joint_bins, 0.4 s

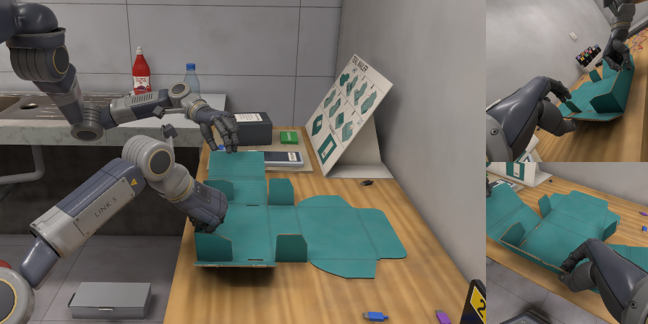R joints 42 44 -73 105 43 -76 51, 470 -39 846, -17 43 -89, 98 10 -14, 0, tips 16 34 124, 21 46 124, 7 47 123, -10 43 56, -22 41 51. L joints 80 43 -76 96 105 -54 -62, 509 200 906, 40 -50 -77, -48 60 -64, 43, tips 15 -17 124, 23 -75 125, 7 -75 125, -10 -40 66, -22 -39 60. Torso joints 509. Base. Camera 550 -839 1335, 0 92 -40, 100 0 1

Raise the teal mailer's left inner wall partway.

128 128 128 128 128 128 128 0 128 128 128 128 128 128 128 128 128 128 128 128 128 128 128 86 178 121 154 75 150 233 110 128 128 128 128 128 128 128 128 128 128 128 128 128 128 128 127 128 128 128
